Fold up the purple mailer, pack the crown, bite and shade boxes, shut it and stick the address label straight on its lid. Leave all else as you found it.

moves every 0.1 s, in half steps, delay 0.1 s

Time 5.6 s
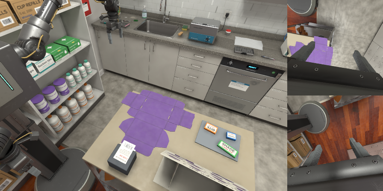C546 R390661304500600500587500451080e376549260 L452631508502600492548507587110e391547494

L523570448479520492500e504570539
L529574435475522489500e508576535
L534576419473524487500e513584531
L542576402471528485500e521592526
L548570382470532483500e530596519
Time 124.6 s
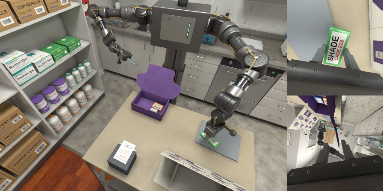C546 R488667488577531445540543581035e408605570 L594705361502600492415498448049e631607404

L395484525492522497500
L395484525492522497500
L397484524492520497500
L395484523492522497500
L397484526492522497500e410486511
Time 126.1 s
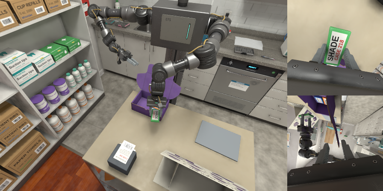C546 R488667489577531445540543581035e408605570 L518695397499598480401502515049e574602416

L463504605510532497500e464498522
L465504605510530497500e459494526
L463506605510530497500e457502530
L465516603510530497500
L470530595510526497500
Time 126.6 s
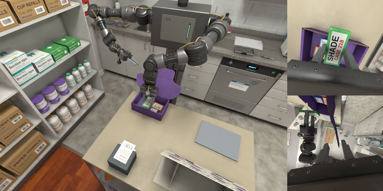C546 R488667489577531445540543581035e408605570 L507697425496599489409501542049e564602422

L485560569511518495500
L498588536511508495500
L504590517508502497500
L503578506506500499500
L502558500
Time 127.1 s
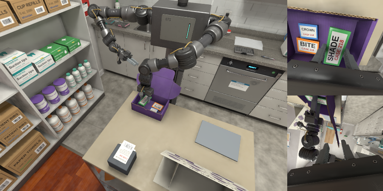C546 R488667489577531445540543581035e408605570 L504714440500600499416500555049e556615430

L502544502e501542512
L500524502e505530507
hold
hold
hold
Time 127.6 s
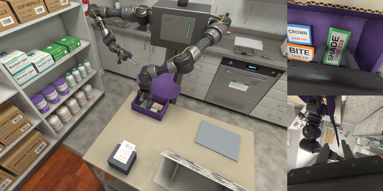C546 R488667489577531445540543581035e408605570 L504724441500600500416500554049e556624433

R477522471 L502500498500500500510
R453544445500498498500 L500492498
R441554432498498496500 L497458494
R441556432498498496500 L493420489
R444556434 L492404481
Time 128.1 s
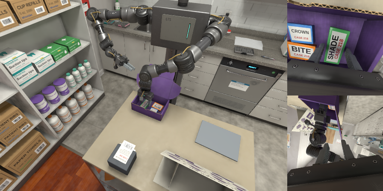C546 R479674479579529445540543581035e406609562 L504720440500600500416500554059e557622432

R451554445498500498500 L499406472504496502500
R487544489496500496500 L530430467513488507500
R527534535498498496500 L562454466521478512500
R554518566 L586474467526474517500
R566504577498500500500 L596484470528472517500
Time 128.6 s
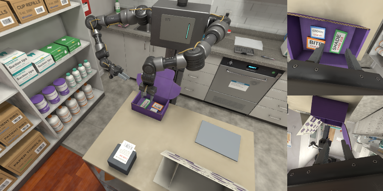C546 R472687473581525447540543581035e406618551 L508700433494600508412491547059e569609419

R570498584498500498500 L598488470528472517500
R560498577498498498500 L591488471528472517500
R535500550e501498510 L590488469528472519500e658518472
R512500517 L590488469528472517500e652516487
L592488467528472517500
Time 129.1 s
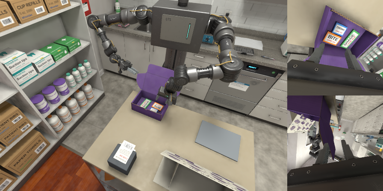C546 R488688491581524447540543581035e407618558 L533696425473592528407468518059e610615405

L592488467528472519500
L592484469528472519500
R500500502 L591480477530470519500
L582470500534466522500
L570456527538462524500
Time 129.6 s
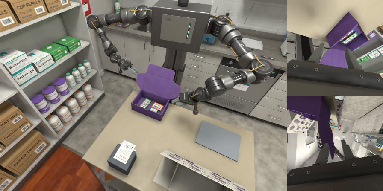C546 R488688491581524447540543581035e407618558 L557691417450577540414452483059e648620410

L549446555538462524500
L530442576536464524500
L520442582534466524500
L516440584534466522500e587498575
L516440584534466522500e579488574
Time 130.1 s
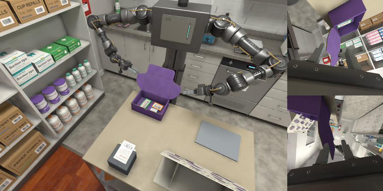C546 R488688491581524447540543581035e407618558 L570678431422550538438449440059e680625429

L516444580532468521500
L511464551521480514500
hold
hold
hold
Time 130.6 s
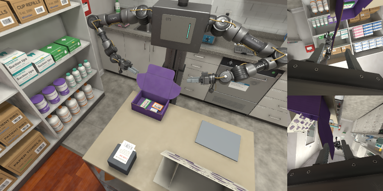C546 R488687492581524447540543581035e407618558 L573666446409532528460457419059e694622443

hold
hold
R502498504 L500500504
R502500504
hold
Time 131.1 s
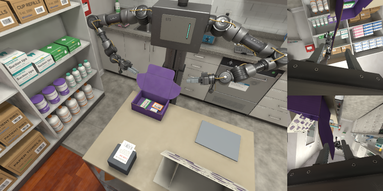C546 R488688491581524447540543581035e407618558 L573667446409531529460457419059e694622442

hold
hold
R527498491500502498515 L461514510502502500481
R552498481502504498500 L422526520502504500500
R538498484 L407532525
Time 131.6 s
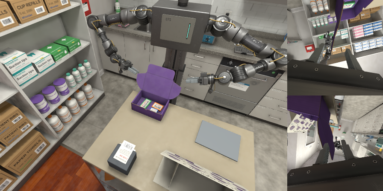C546 R490688491581523447541543581035e407619557 L570668447410531529459457419056e691625441

R511500493 L413528523
L419526528
L427524529e430550473
L439520524
L450516517
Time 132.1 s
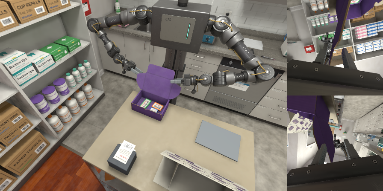C546 R495688489581524446542542581050e407622554 L547676454410531531458458420040e672642431

L471510507
L492504503
hold
hold
hold
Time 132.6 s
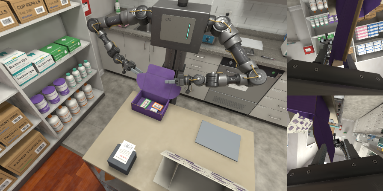C546 R495687489581524446542542581050e407622554 L540678456410531531458458420040e665647429

hold
R498500498 L500500496
hold
hold
hold
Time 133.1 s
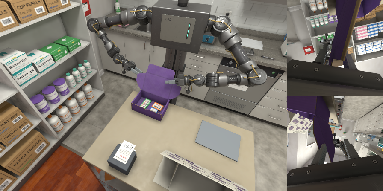C546 R495687489581524446542542581050e407622554 L540678456410531531458458420040e665647429

L500500500500500500460
hold
hold
hold
hold
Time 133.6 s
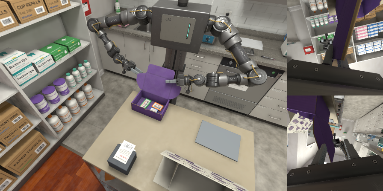C546 R495687489581524446542542581050e407622554 L540678456410531531458458420006e665647429

hold
hold
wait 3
R499496492
R496490478
R495486467
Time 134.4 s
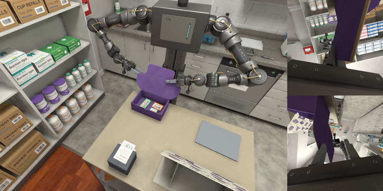C546 R495687488581524446542542580050e407622554 L540678456410531530459458419003e665647429

R496486465
R501486466
R510486463
R522486458
R535488457
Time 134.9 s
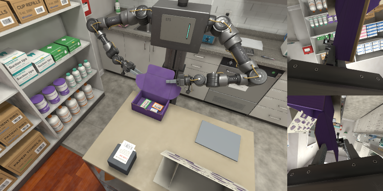C546 R494684479581524446542542581050e406622550 L540678456409531529459458419003e665647430

R546492459
R554496463e508528443
R558498468
R559498470
R549498477
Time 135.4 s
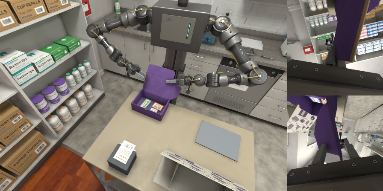C546 R506682469581524446542542580050e408628538 L540678456410531530459458419003e665647430

R525500489
hold
hold
hold
hold
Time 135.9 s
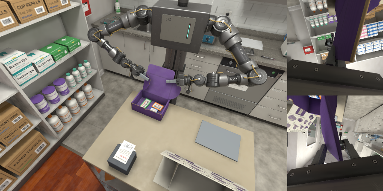C546 R512682466581523446542542580050e410632532 L540678456410531530459458419003e665647429

R502502502500500500460
R504502502500502500460
R506502505500502500460
R505502507500500500460
R503502506500500500467
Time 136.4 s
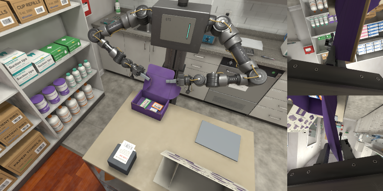C546 R513682466580523445543542580025e410633532 L540678456410531531458458420003e665647429

hold
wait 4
L500500500500500500540
L500500500500500500540
L500498500500500498540
L500498500500500498540
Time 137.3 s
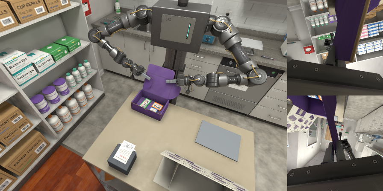C546 R513682467580523444543542580008e411634533 L540678456410530531458458420003e665647429

L500500500500500500534
hold
hold
hold
hold
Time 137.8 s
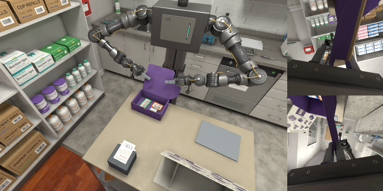C546 R513682467580523445543542580008e411634533 L540678456410531531458458420050e665647429

hold
L523492492
L563480478
R502500500 L594470469
L604466468500502500500
L603474474
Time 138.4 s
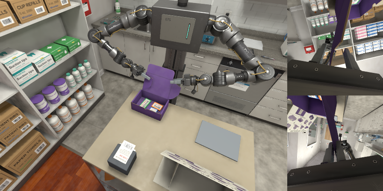C546 R513682467580523445543542580008e411634533 L551674452410531531458458420050e676639432

L600488482500502502500
L579522490502504504500
L543566494505504509500
L502582498507504511500e477544494
L473570505505504509500
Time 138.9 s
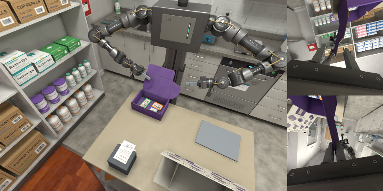C546 R513682467580523445543542580008e411634533 L574677448410528533457458420050e691628442

L460536502502504504500
L463508492
L468490483
L465486484
L453484489
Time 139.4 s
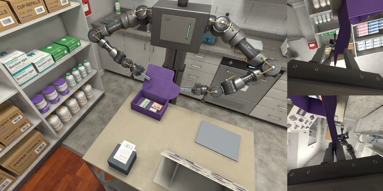C546 R512682467580523444543543579008e410634533 L566685446409523536458457420050e683637438

L438486498
L430492515
L426500531
L426496533
L430498535
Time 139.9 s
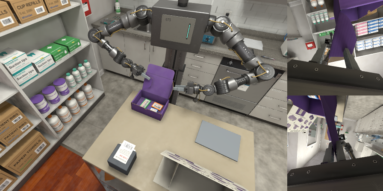C546 R513682467580523445543542580008e410634533 L551682446409523535458457420051e673643433

L447498529
L474496515
L493498505
hold
hold
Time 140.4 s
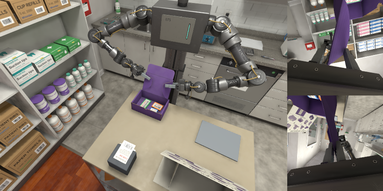C546 R513682467580523445543542580008e410634533 L541682451410523536457458420051e665648430

L502502504500500500460
L499502508500500500460
L499502510500500500460
L501504508500500500469
hold
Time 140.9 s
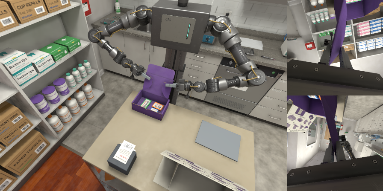C546 R513682467580523445543542580008e410634533 L541682452410523536457458420018e665649431

hold
L500500502
hold
hold
R502500500502498502540
R502500500502498502540
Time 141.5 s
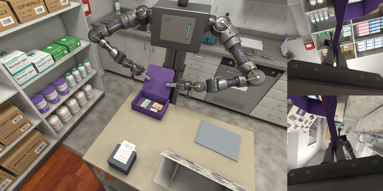C546 R513682467580523444543542579008e411634533 L541682453409523535459457420008e665649431

R500500500500498500540
R500500500500500500534
hold
hold
hold
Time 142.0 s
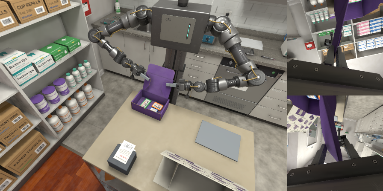C546 R513682467580524444543542580050e410634533 L541682453409522535458457420008e665649431

hold
R479500512
R441498530
R410494537502500502500e477436572
R399488528505502509500e479424570
R406478494512508517500
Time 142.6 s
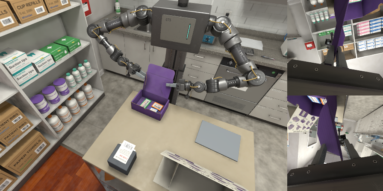C546 R502681472580525445543542580050e407626542 L541682453409522536458457420008e665649431

R429466450519512526500
R446458422523514534500 L499500490507502495500
R448454414524516537500 L490496477519502488500
R446452414524518537500 L485492468528500483500e473480471
R444452416524518539500 L481492468530500481500
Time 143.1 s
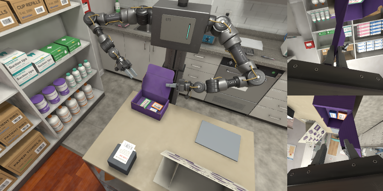C546 R483673460564552443542539582050e404610545 L540682451410523538456464418008e663649429

R446454416526518539500e505434388 L481494470530500481500
R457454413526518539500e518420367 L483498472532500481500e483492486
R481458410526518539500 L487500471532500483500e472494481
R515468411524516539500 L487502471532500483500
R547482418523514534500 L487504471530500483500
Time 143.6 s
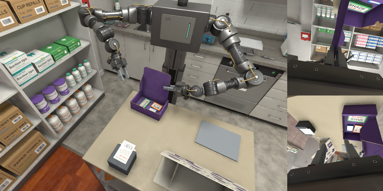C546 R471660437532581451543534584050e407593516 L535680443414525545453497412007e656645423

R572496429517512528500 L487506471530500483500
R587506441516510524500e618452353 L487508471530500483500
R592508445514510522500e630458369 L485510472530498483500
R592506445512510519500e638468386 L485512474530498483500
R592506447514508520500e643476404 L487514474530500483500
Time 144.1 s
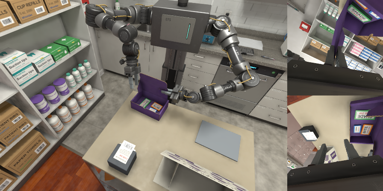C546 R489659419505593463544531584050e436578474 L531682435419524553455530416007e647645419

R590506447514508520500e657466420 L489516475530500483500
R590506445512508519500e670462435 L489518475530498483500
R569502457509506515500e635470462 L488520477530498485500
R534500481503502508500 L488522479530500485500
L488526481530500483500
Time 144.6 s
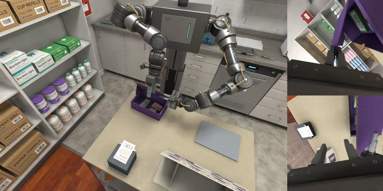C546 R512660405487596474545529584050e475570455 L528686428422520559462560430007e636646417

L486528482530500481500
L486528484530500483500
L490528483530498485500
R506500499 L495522485523498488500
hold
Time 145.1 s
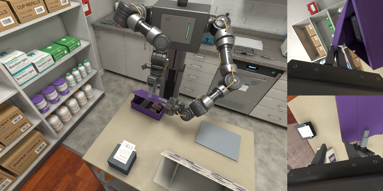C546 R512660405486596474545529584050e477569455 L525692424425514565474583451008e623647417

hold
hold
hold
hold
R500526500500502500460
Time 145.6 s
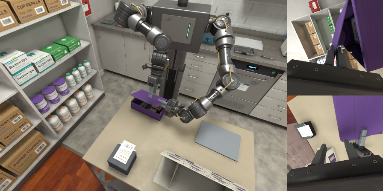C546 R513660404486596474545529584050e477569455 L525694423425513565476586455007e621647417

R498552500500502500460
R496564500500502500460 L500502500
R496560500
R498556500
R498552496
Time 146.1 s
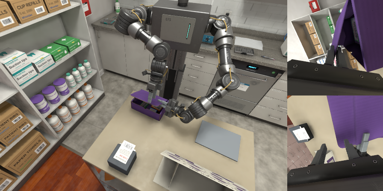C546 R512672404486596475546529584050e477578452 L525694423425513565476586455007e621648417

R497552492500500500460
R495556491502500498470e507536493
R496558496509500495500
R500562504517500492500
R505558513526500487500
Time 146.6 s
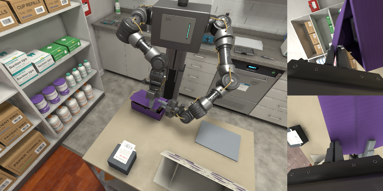C546 R512687403488597477547526585000e479588450 L525694422425514564477586455008e621647417

R510552521530500483500 L500494502498502504500
R515542530532500481500
R519534534534500481500
R520526536534500481500
R520522536532500483500 L500498498500500502500
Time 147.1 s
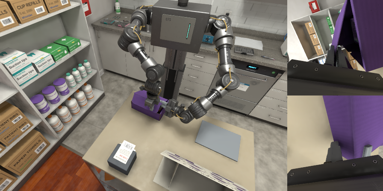C546 R514699408503600504548495587000e480600449 L525694423425514565476586455008e620647417

R513518526521498490500 L498502496504500498500
R505518511 L497508494510500497500
R498518500 L495512491513498493500
R496516496 L495514491515498493500
R495510491 L497516492517498492500
